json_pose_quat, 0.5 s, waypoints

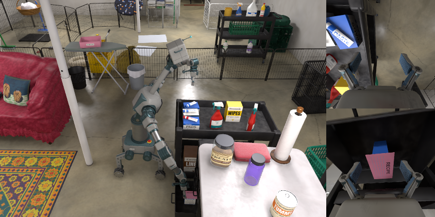R 478 -514 225, 17 -1 -99, 4 100 0, 96. L 513 237 937, 0 0 -100, 0 100 0, 96. Base. Camera 377 -1791 2086, -6 81 -59, 100 7 0
{"right": {"position": [0.478, -0.514, 0.225], "rotation": [0.086, 0.021, 0.996, -0.003], "gripper": 0.096}, "left": {"position": [0.513, 0.237, 0.937], "rotation": [0.001, 0.000, -1.000, -0.001], "gripper": 0.096}, "base": [0.000, 0.000, 0.000]}

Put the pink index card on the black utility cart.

{"right": {"position": [0.485, -0.514, 0.200], "rotation": [0.090, 0.025, 0.996, -0.006]}}
